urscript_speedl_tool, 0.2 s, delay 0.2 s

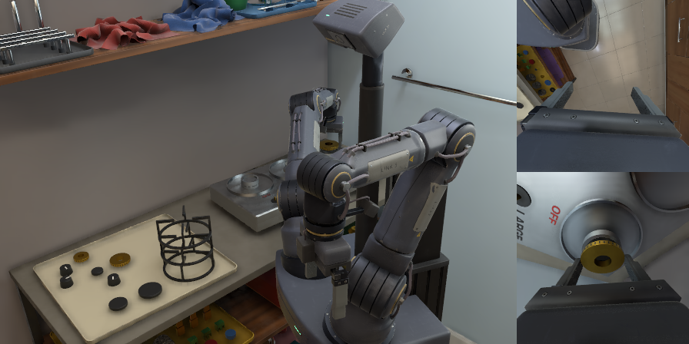R 232 841 1965, 7 94 34, -97 0 22, 78. L 85 612 772, 0 100 0, 30 0 -95, 110. Base. Camera 1781, -2 44 90, 100 5 0

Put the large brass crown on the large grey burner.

speedl(in_tool([0.003, -0.004, 0.016, 0.00, 0.00, 0.00]), a=5) # right
rq_move(97) # right
speedl(in_tool([0.000, 0.000, 0.000, 0.00, 0.00, 0.00]), a=5) # left
rq_move(0) # left
set_base([0.000, 0.000, 0.00])
